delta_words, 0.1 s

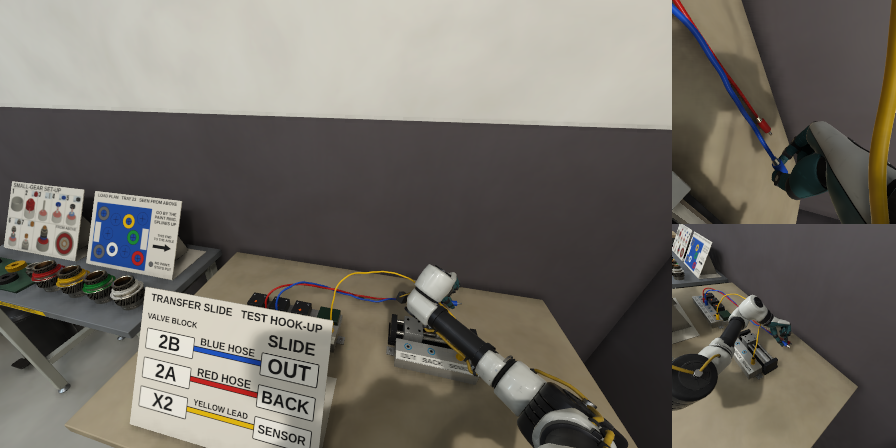R 359 588 563, 58 81 -6, 11 -1 99, 2, tips 16 35 124, 16 60 126, 7 45 63, -10 43 56, -22 42 51. Base. Head -31 28. Camera 654, 0 49 87, 100 -1 0

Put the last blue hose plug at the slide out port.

R left 7 up 44 away 4 tipnear 1 ccw 8 close 2t501520493i503480493m500499500r500499500l500500500 B500500500
